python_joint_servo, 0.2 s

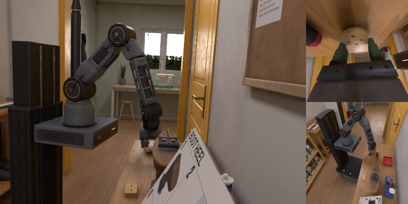R joints 6 34 126 43 37 31, 392 46 34, -10 43 -90, -97 -24 0, 55. Torso joints 505. Base. Camera 637 -1035 390, -21 97 -14, 97 22 5
arm.servo_j([0.097, 0.598, 2.200, 0.758, 0.649, 0.548])
arm.gripper.move(0.055)
torso.move(0.505)
base.move(0.000, 0.000, 0.000)

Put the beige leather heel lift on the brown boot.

arm.gripper.move(0.045)
